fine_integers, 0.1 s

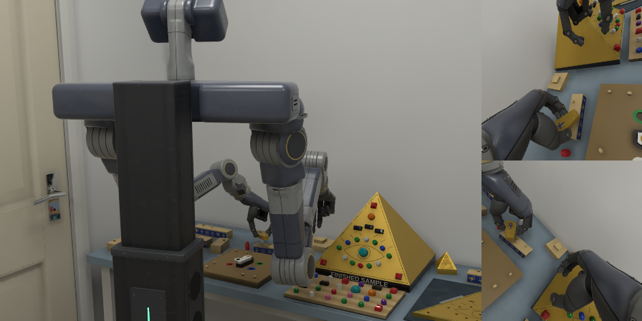R 441 -227 931, 0 0 -100, 100 0 0, 40, tips 15 19 125, 23 74 125, 7 74 125, -10 40 66, -21 39 60. L 525 -45 870, 2 -1 -100, -54 84 -2, 23, tips 15 -27 124, 24 -64 125, 6 -65 125, -10 -43 56, -22 -41 51. Base. Camera -1164 -520 1423, 94 30 -18, 30 -95 -2
44125,-22727,93106,-22189,-22192,-50,4005,1526,1907,12484,2349,7415,12513,684,7409,12549,-977,4023,6588,-2103,3894,5950,52519,-4456,87042,-8891,29991,-239,2309,1512,-2653,12428,2374,-6439,12504,644,-6485,12519,-995,-4290,5571,-2172,-4104,5086,0,0,0

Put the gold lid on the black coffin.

44144,-22729,93097,-22192,-22192,-47,3988,1511,1881,12481,2347,7420,12511,685,7402,12552,-979,4022,6593,-2159,3904,5899,47114,-3997,86979,-3693,31135,-231,817,1629,-4305,12008,2271,-5693,12302,543,-5605,12202,-1008,-4316,5558,-2129,-4105,5080,0,-3,0
